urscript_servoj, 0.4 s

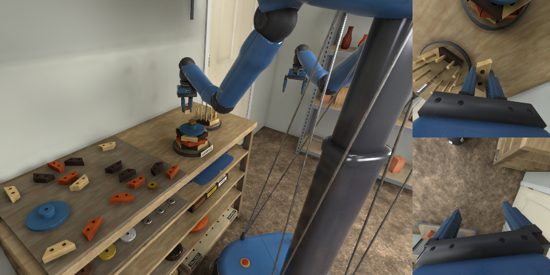R joints 5 37 75 0 -112 23, 636 -260 175, 0 0 -100, 46 89 0, 94. L joints 19 27 83 0 -110 -19, 559 381 117, -1 0 -100, -1 100 0, 25. Torso joints 714. Base. Camera -589 555 613, 84 -21 -49, -21 -98 5
servoj([0.0799, 0.6528, 1.3078, -0.0013, -1.9582, 0.3996]) # right
rq_move(0) # right
servoj([0.3325, 0.4663, 1.4407, -0.0015, -1.9123, -0.3258]) # left
rq_move(187) # left
set_torso([0.714])
set_base([0.000, 0.000, 0.0000])

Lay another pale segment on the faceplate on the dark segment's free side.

servoj([0.0793, 0.6517, 1.3111, -0.0011, -1.9601, 0.4004]) # right
servoj([0.1955, 0.5520, 1.2879, 0.0041, -1.8416, -0.1512]) # left
rq_move(255) # left
set_base([0.000, 0.000, -0.0006])
